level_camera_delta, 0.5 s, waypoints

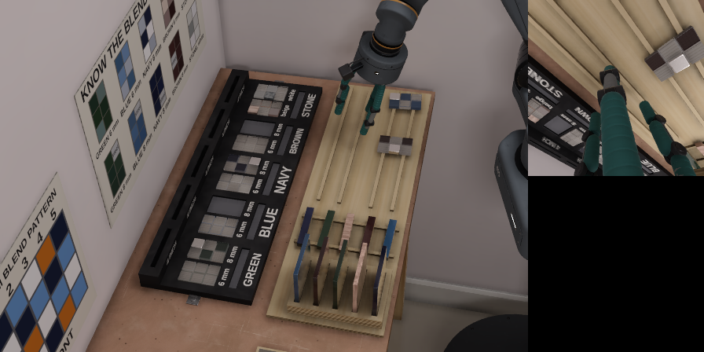R 130 1229 1434, -25 96 8, 94 26 -22, 70. Base. Camera 1309, -4 70 71, 100 6 0

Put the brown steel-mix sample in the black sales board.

R564510466498499499500 B500500500
